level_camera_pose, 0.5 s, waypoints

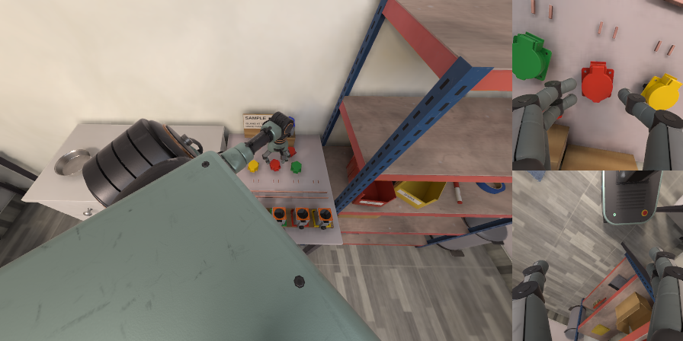R 262 696 -187, 1 100 0, -63 0 78, 126, tips 0 -75 146, 12 74 147, -12 74 147. L 92 731 526, 0 100 0, -98 0 -19, 54, tips 0 36 146, 12 -35 146, -12 -35 146. Base. Head 51 57. Camera 795, 0 84 54, 100 0 0
R565674203501600500437500578126t500500500i500500500m500500500 L523683381500600500402500481054t500500500i500500500m500500500 B500500500 E500500

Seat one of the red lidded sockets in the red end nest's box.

L523689381500600500402500481057t500502500i500498500m500499500
